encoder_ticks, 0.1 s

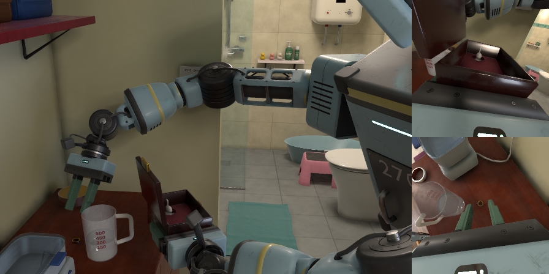R joints -61 131 64 50 -40 49 -60, 691 -442 865, 44 40 -81, 66 -75 -1, 35. L joints 105 -4 -116 63 50 32 -148, 509 -248 884, 1 -100 -4, -100 -1 -3, 94. Torso joints 396. Camera 765 470 1354, -38 -86 -34, -91 40 1
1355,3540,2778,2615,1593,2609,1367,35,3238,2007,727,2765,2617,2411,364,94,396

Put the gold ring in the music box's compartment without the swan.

1336,3550,2753,2601,1667,2594,1284,35,3237,2008,729,2767,2618,2412,361,84,396
